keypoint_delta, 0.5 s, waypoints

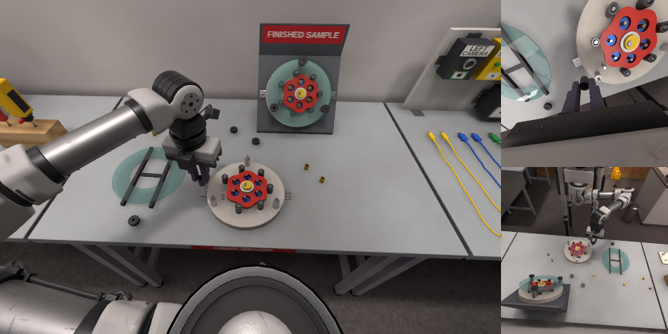R -121 440 334, 0 100 0, 97 0 -23, 17. Base. Head 3 50. Camera 550, 0 77 64, 100 0 0

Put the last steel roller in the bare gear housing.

R546528492518500496485499504 B500500500
